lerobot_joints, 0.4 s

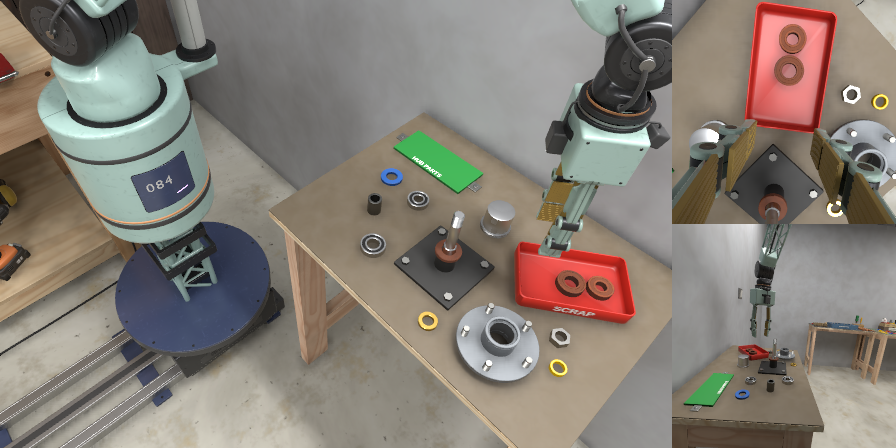R joints -28 45 89 0 44 -9, 794 408 163, 2 1 -100, 61 -79 0, 66. Torso joints 143. Base. Camera 947 -194 805, -48 40 -78, 65 76 0
{"j1.pos": -28.1, "j2.pos": 45.1, "j3.pos": 89.4, "j4.pos": -0.1, "j5.pos": 44.4, "j6.pos": -9.1, "grip.pos": 37, "t1.pos": 143.1, "forward.pos": 0.0, "left.pos": 0.0, "turn_left.pos": 0.0}

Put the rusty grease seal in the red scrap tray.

{"j1.pos": -27.0, "j2.pos": 37.4, "j3.pos": 100.4, "j4.pos": -0.2, "j5.pos": 42.3, "j6.pos": -10.2, "grip.pos": 37, "t1.pos": 143.0, "forward.pos": 0.0, "left.pos": -0.2, "turn_left.pos": 0.0}
